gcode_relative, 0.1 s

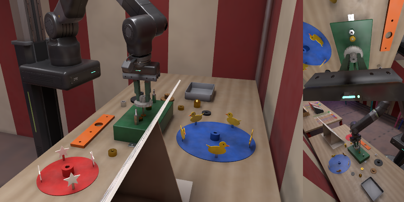R 594 -219 123, -2 14 -99, -99 -14 0, 22. Base. Camera 959 -911 426, -40 83 -38, 90 43 -1

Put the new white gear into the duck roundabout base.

G91 G1 X-0.4 Y0.1 Z-5.6 A0.0 B0.0 C0.0 S0.0
